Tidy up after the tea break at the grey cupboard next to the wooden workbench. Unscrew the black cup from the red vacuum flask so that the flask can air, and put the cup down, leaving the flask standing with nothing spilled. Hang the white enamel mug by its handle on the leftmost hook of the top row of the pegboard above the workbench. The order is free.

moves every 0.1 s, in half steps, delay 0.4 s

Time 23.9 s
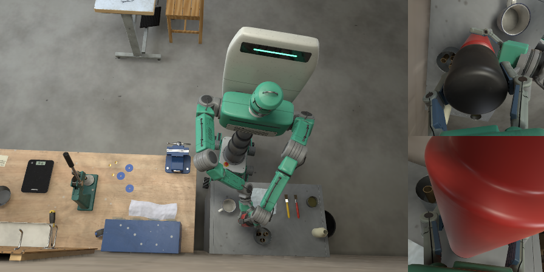C569 R587938280513550415401500485073e522854352 L587898282500600500453500588071e627821355

R470494473 L605502485
R459494463 L604530481
R452492458 L596552478
R450492456e478506501 L588566479e550522463
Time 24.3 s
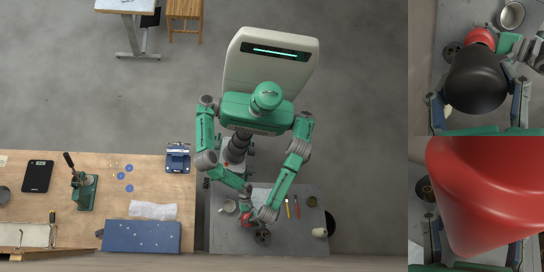C569 R586938279513550415401500485073e521854352 L595887280500600500453500588071e634815356

R448492458e482510498 L580576480498500500500
R448492458e482512498 L572582481
R451492460e484514498 L566588484
R450490458e486514498 L562590482
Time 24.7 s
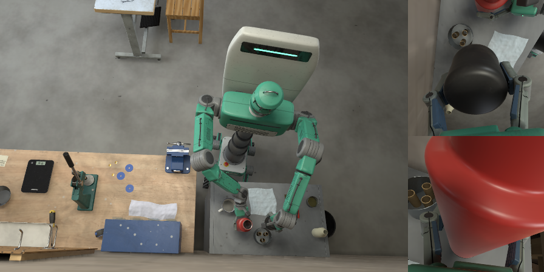C569 R577938270513550415401500485073e516855352 L617895275500600500453500588071e646815352

R448492458e488516498 L556594483
R448492458e490518497 L552594481
R453498466e493524495 L552596481
R460502471e496524497 L550598484
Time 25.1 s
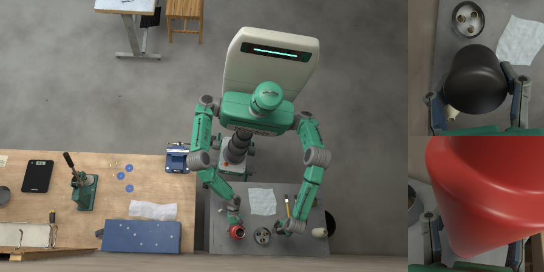C569 R567938260513550415401500485073e511857353 L633914270499600500453500588071e654823344

R476514485e501532494 L544600484
R490522497e507534493 L537600487
R499524504e507532495 L522590495
R499516504e508524497 L508576501
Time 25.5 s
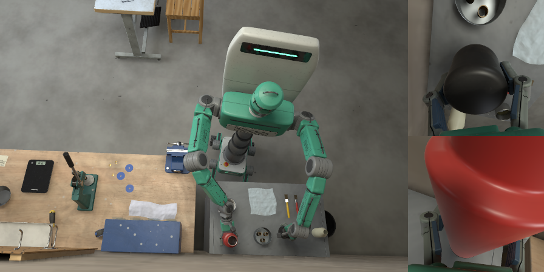C569 R557939251513551415401500485073e508861352 L644936265500600500453500588071e659836335

R499506506e508518497 L501552504
R497502506500500500532e506516497 L497532504
R497498506e510510497 L497516504
R497498506 L499508504
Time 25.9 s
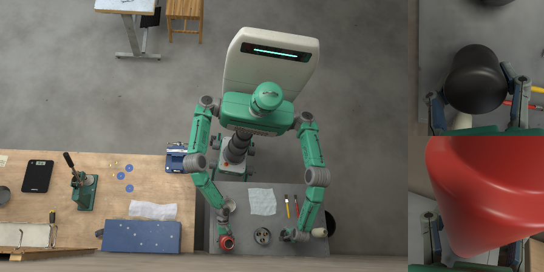C569 R554944248513550415401500485073e508865352 L651955262500600500453500588071e661849330

R499500508 L499502504
R497498510 L498502502500500500540
R495488525 L498502502500500500540
R493474543 L499500504500500502540
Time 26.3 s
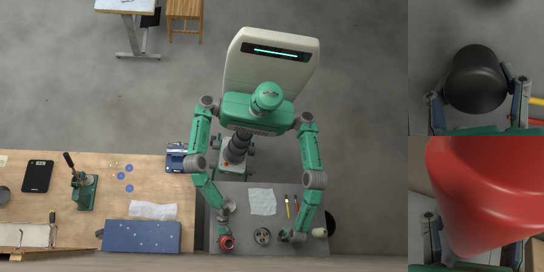C569 R554945248513550414401500485089e508867351 L651965262500600500453500588071e661856328

R489460558 L499498504498500502540
R488450568500500500510 L501490504498498500538
R485436570 L499464504
R482426567e465428529 L497438504
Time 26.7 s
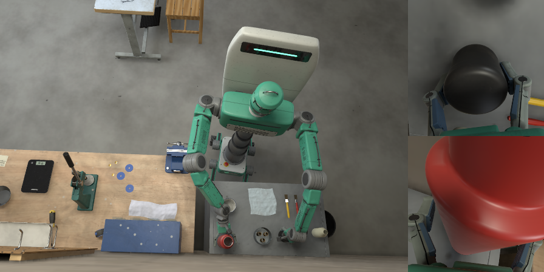C569 R554945251513550415401500485106e507865352 L651965262500600500453500588071e660857328

R472416562e464422537 L493420505498500502500
R461408561e458420548 L487420510495500509500
R449410563e449424557 L466432518486500520500
R441412562e444430564 L445446527475498529500
